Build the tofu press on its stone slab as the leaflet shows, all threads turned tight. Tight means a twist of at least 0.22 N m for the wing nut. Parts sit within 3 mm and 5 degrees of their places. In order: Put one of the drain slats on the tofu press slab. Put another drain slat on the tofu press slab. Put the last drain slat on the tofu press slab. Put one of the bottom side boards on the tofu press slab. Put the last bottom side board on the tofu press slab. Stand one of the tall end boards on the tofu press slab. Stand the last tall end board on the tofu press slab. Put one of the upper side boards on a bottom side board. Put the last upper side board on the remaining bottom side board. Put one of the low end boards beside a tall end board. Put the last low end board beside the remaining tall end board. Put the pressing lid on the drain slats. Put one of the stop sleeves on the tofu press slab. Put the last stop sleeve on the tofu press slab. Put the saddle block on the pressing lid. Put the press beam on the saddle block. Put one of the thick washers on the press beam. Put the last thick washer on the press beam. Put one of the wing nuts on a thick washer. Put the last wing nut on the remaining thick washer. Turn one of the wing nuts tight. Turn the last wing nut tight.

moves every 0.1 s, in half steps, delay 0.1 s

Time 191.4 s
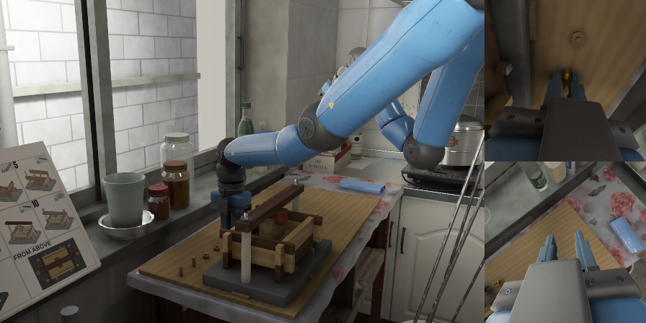C514 R559550606465577554584500555032e611558525 L491619518500600501412500547016e537533460

R499462503e501462497 L496462506e503468492
R499454503e498458501 L499452503e506472489
R499452503e498458501 L499452503e508472486
R500458504e501460497 L498458505e505468492
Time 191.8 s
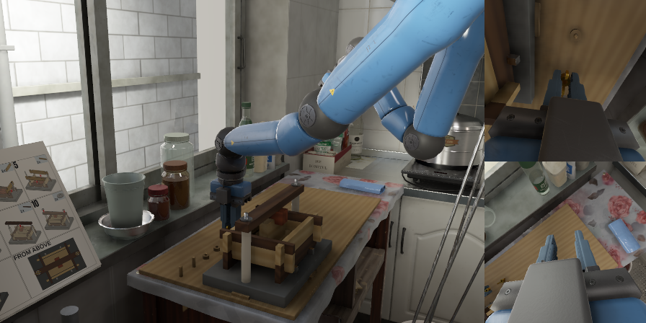C514 R559541606465577554584500555032e611549526 L491609518500600501412500547016e538524460

R500464504e502460495 L498464505e502466493
R500474504e506462489 L498474505e500462496
R499490503e506478487 L497490503e500476496
hold
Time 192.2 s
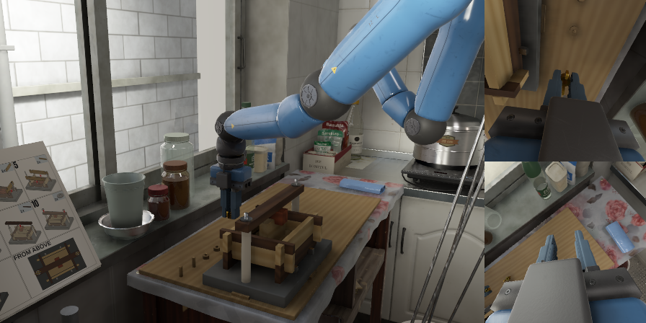C514 R559533606465577554584500555032e611542525 L491601518500600501412500547016e537515461

hold
hold
hold
R483516485497488499497 L494488490
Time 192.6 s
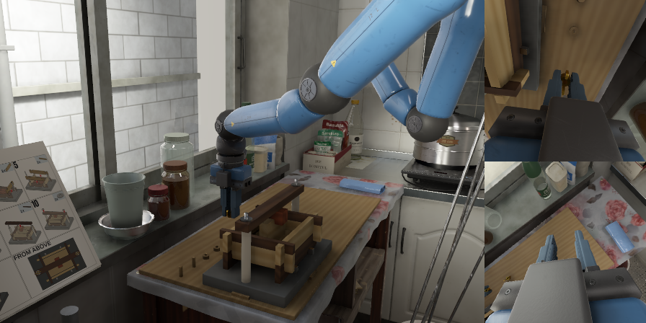C514 R559533605465577554584500555032e611542525 L491601518500600501412500547016e537516460

R465534466494474496500 L488472470
R450550444490460491500 L483458446
R440562429486448486500 L479444429500504500500
R436570424487440484500 L474434418498512501500
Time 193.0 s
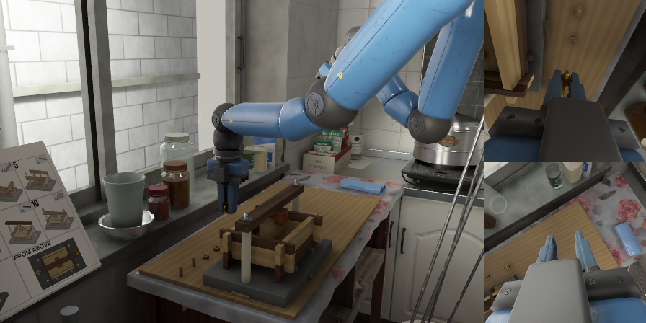C514 R551541596458581541569499572029e612542522 L489594510500600501412499547016e541526449

R434574425489438483500 L472430412497518499500
R436576424489438483500 L474430411497522499500
R438574423491438482500 L474432411497522499500
R440574424495438481500 L476442411497522499500
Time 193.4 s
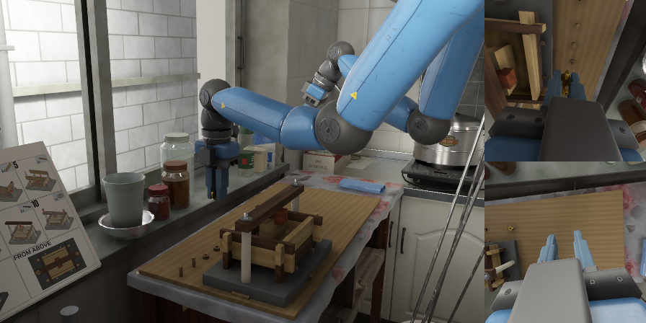C514 R537557579457589513529500596029e609542521 L483578490500600501419499559016e543532438

R440574424498440479500 L478458412499522498500
R440572424500440478500 L484480420499518498500
R441570426503438480500 L490500435497514499500
R441570431505438481500 L492514458498510501500
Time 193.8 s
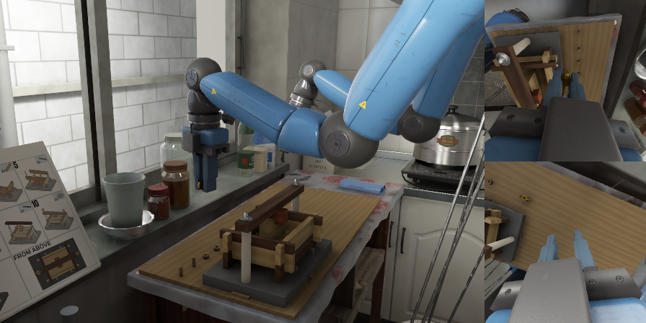C514 R524573561471595495482500598029e601541521 L479570471500600501428500570016e543535430

R441570431508438482500 L495520481500506500500
R442570433511438483500 L496512495
R442572435511440483500 L498506501
R444572440511444485500
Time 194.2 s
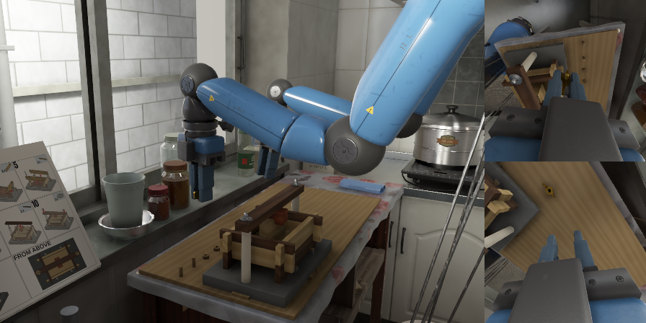C514 R511588546488599492439499579029e588536520 L478573467500600501431500573016e544535428

R448570445513446489500
R457566457512456493500
R469560469509468496500
R481550484506482498500
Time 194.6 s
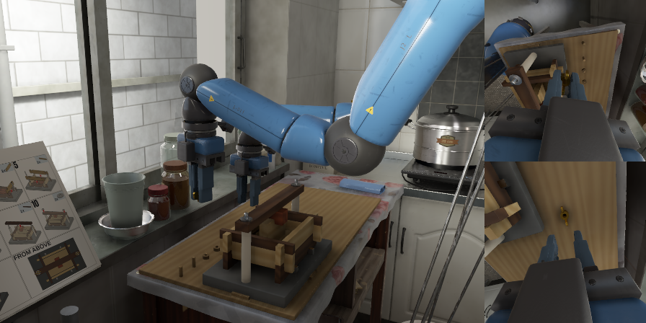C514 R500603534499600499414500551029e576531517 L478573466500600501431500573016e544535428

R492540495
R496524501
R499510503498500501500
R499502503
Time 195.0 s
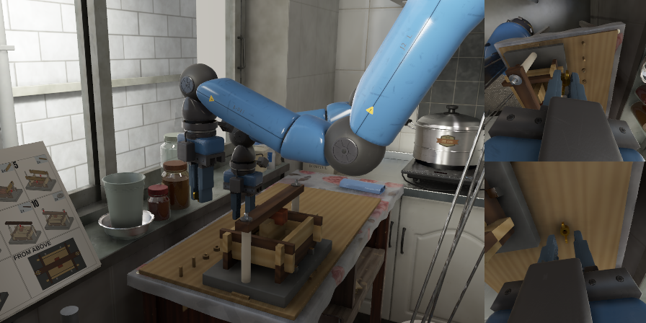C514 R499610533500600500411500547029e573529517 L478573467500600501431500573016e544535428

hold
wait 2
L499500503
hold
hold
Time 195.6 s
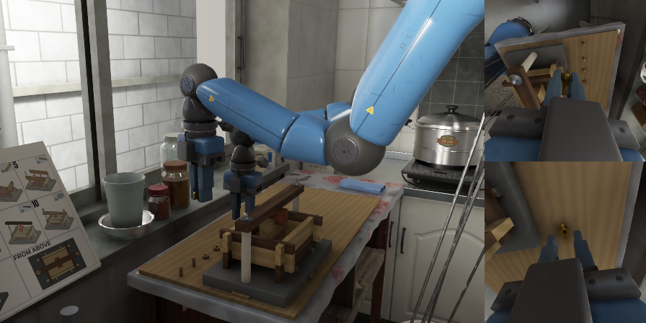C514 R499610533500600500411500546029e573529517 L478573466500600501431500573016e544535428

hold
R501518502
R501534502
R499536503
R499532503
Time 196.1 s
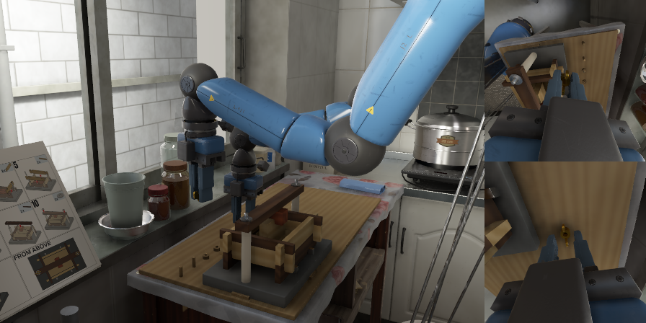C514 R499614532500600500411500546029e571527518 L478573466500600501431500573016e544535428

R497524503
R499518503
hold
hold
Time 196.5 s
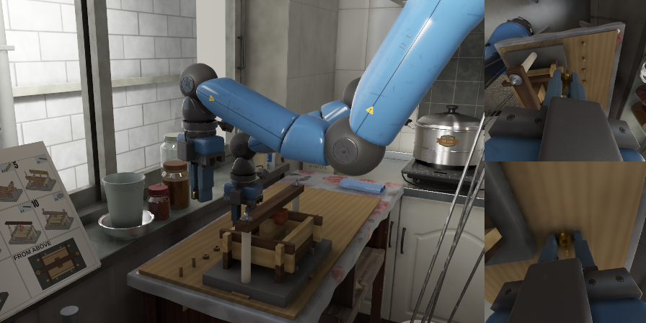C514 R499619532500600500411500546029e570526518 L478573466500600501431500573016e544535428

R496502501500500500471
hold
hold
hold
